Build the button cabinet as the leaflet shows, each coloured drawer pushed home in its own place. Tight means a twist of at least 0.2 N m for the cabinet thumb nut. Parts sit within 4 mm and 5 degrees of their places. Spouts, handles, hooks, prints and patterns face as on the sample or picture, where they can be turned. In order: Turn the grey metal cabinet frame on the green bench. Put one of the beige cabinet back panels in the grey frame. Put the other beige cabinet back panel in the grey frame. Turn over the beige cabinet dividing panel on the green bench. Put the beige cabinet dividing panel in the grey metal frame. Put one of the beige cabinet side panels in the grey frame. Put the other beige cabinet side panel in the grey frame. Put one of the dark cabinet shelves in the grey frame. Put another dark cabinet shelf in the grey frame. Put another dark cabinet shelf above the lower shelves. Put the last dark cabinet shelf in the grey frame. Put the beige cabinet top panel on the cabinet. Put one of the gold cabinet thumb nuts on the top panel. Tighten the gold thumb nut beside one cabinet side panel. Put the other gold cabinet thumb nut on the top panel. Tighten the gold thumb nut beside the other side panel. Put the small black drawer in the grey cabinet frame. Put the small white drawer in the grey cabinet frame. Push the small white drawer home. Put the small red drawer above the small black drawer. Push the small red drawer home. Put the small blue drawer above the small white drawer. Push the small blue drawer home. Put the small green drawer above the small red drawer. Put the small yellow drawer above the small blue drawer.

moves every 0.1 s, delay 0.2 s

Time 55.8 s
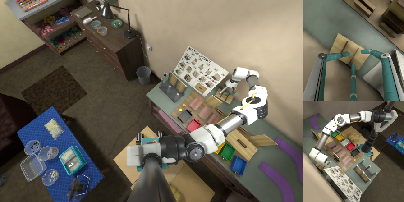C569 R672749361515598489420519557048t500480698i531518701m469518701e629640289

Rt500507498i508504500m492505500
Rt500506498i508505500m492505500
Rt500506499i507505500m492505500
Rt500505499i508505500m492504500
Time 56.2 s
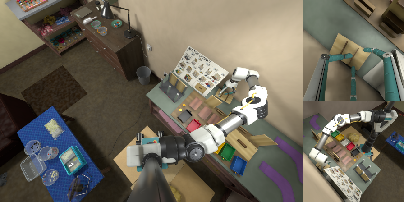C569 R672749361515598489420519557056t500490695i541523702m459523702e629640289

Rt500505499i508504499m493504499
Rt500505499i507504499m494503499
Rt500505499i506504499m495503499
Rt500505499i506504499m495503499
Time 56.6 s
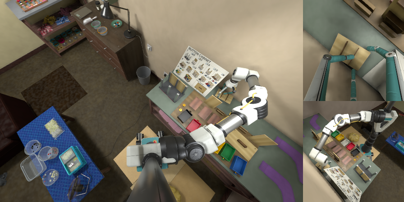C569 R672749361515598489420519557067t500498694i551529702m449529702e629640289

R497500496t500505499i506503499m495503499
R497504496t500505499i505503499e490507518
R497511496t500505498e485505524
R497515497t500506498e482506528
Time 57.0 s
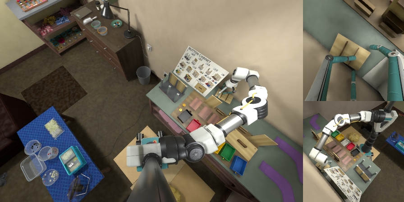C569 R672749360515598489420519557080t500505692i559534700m442533700e629641289

R498513498t500505498e482508527
Rt500505499e485508522
Rt500505499
Rt500504499
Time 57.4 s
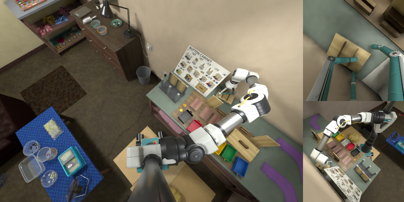C569 R672749358515598488420519557088t500512690i562536700m441534700e625634292

hold
hold
hold
R498499497
